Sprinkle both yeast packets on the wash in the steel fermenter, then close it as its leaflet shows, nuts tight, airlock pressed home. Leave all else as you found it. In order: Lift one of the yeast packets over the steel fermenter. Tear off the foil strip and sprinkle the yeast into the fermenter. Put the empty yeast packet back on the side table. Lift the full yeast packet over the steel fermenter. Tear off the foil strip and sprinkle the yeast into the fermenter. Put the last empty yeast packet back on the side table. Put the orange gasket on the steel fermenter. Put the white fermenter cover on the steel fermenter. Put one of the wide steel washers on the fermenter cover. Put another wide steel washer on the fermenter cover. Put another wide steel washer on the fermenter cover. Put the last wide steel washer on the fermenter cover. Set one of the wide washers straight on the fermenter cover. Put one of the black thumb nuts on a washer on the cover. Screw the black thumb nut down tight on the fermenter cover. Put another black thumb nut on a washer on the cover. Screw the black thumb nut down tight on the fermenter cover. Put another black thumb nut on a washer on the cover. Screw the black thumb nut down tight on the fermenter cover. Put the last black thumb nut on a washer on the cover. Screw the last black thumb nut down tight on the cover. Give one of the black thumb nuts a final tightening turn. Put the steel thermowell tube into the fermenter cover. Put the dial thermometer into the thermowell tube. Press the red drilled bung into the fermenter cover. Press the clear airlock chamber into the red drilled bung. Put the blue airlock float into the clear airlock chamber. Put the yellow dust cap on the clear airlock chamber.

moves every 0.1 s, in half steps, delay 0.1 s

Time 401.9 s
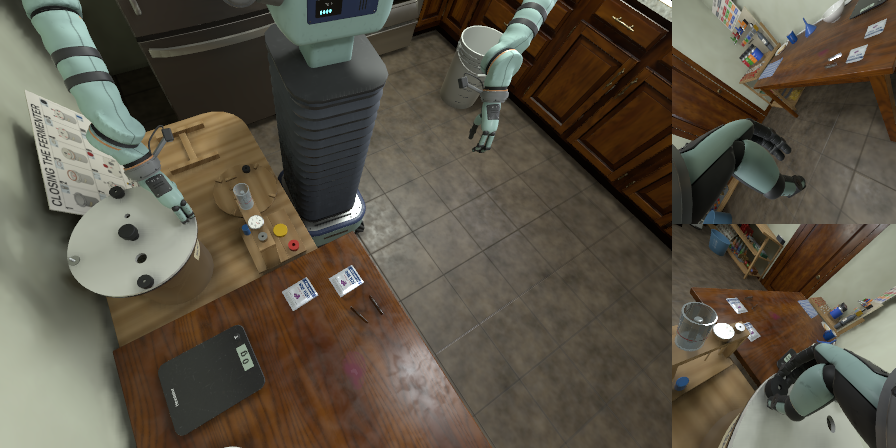C563 R426657333500600500561500421017t510523604i519554605m503552605e388569404 L612660399500600500487500599033t513483604i517439605m503438605e640580479

R499496501500544500500t511544472i498471484m501484492
R499498501500548500500
R499496501500552500500i498472485
R499496501500552500500m498483491
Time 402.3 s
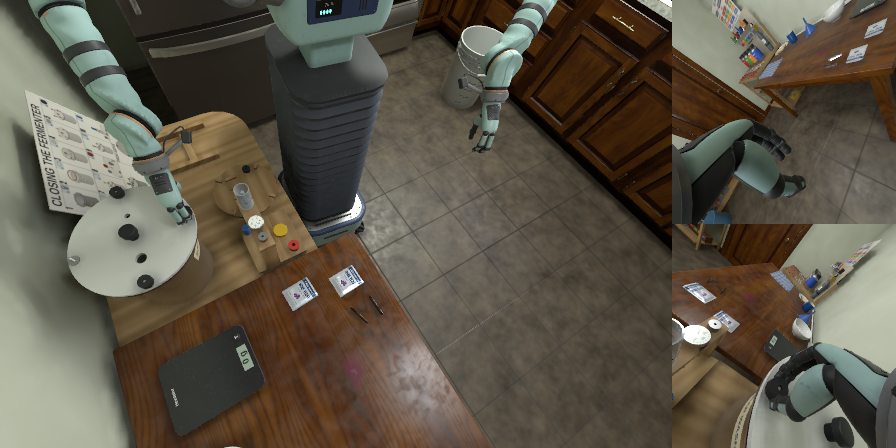C563 R427657333500600501530501405016t507524603i519553604m507553605e388567404 L612660399500600500487500599033t513483604i517439605m503438605e640580479

R500496500500564500500
R499496501500582500500t515544472m497482491
R497496500497590500500e506540473
R497496500499594501500t517544472m501483492
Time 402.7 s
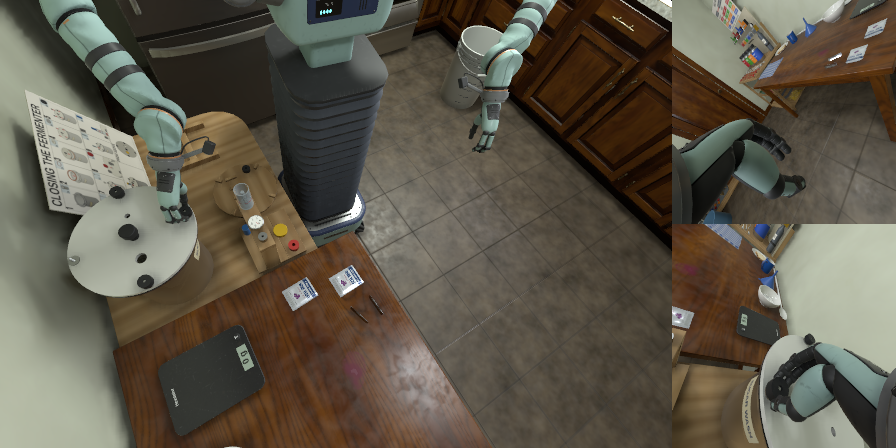C563 R427657333501600500478500403015t506524603i519553604m501551604e388571402 L612660399500600500487500599033t513483604i517439605m503438605e640580479

R497496500500594500500t517544471i498472485m505488494
R497496500500594500500
R500496500500582500500m500485492
R500496497501562501500
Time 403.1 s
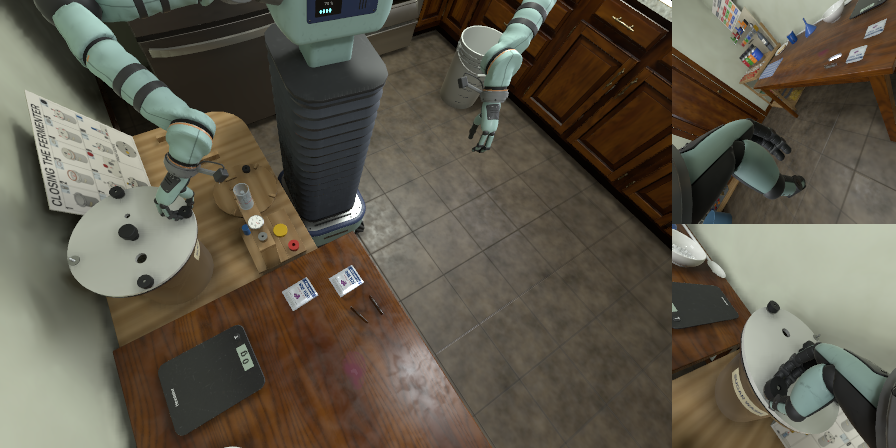C563 R426657333501600499417500445016t508524603i519553604m504552605e393585392 L612660399500600500487500599033t513483604i517439605m503438605e640580479

R499496499501538501500
R499496499500518500500
Rt517545470
hold
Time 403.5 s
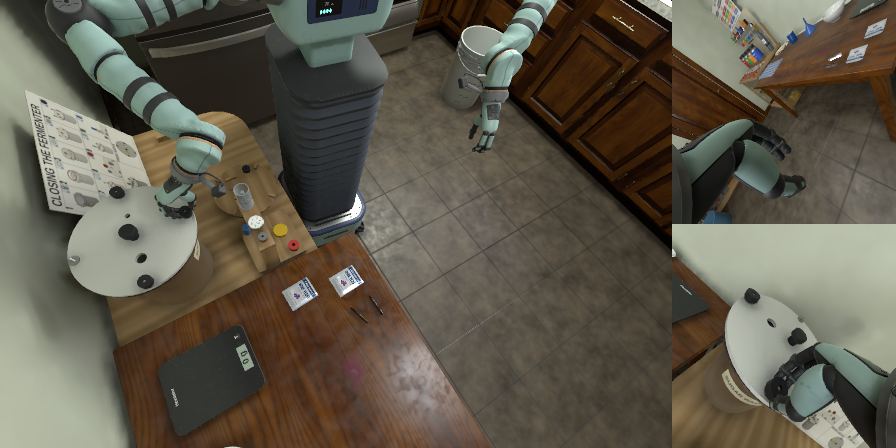C563 R426657333500600500408500460016t508524603i519553604m503552605e395587389 L612660399500600500487500599033t513483604i517439605m503438605e640580479

hold
Rt515538480i498477490m501489495
Rt505514496i499492497m500496498
Rt499500500i500500499m500501500
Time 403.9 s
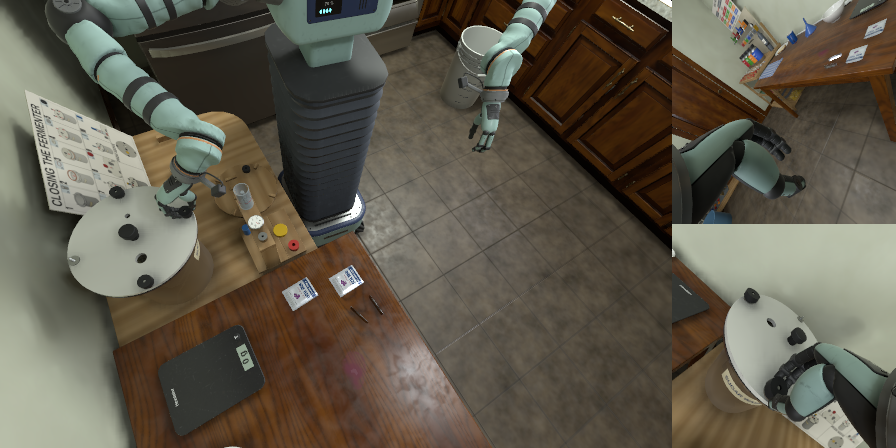C563 R426657333500600500409500460017t509523604i519554605m503552605e395587389 L612660399500600500487500599033t513483604i517439605m503438605e640580479

Rt499499500i500501500m500501500
Rt500499500i500502500m500502500
R499496501500500500500t501499499i500502500m500502499
Rt503495499i500506500m500506499
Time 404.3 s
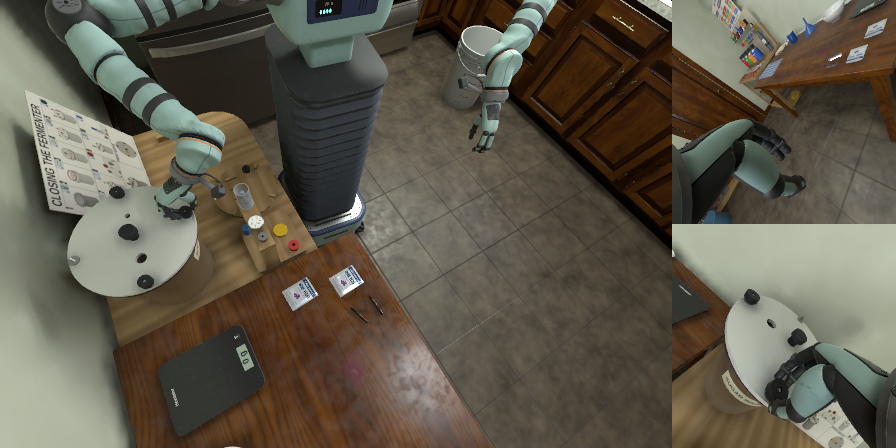C563 R426656333500600499408500460023t506520604i519556605m503554605e395587389 L612660399500600500487500599033t513483604i517439605m503438605e640580479

Rt505491500i500510501m501510500
Rt506492501i499508501
Rt504497501i499503500
R500498503500498500500t502501501i499500500
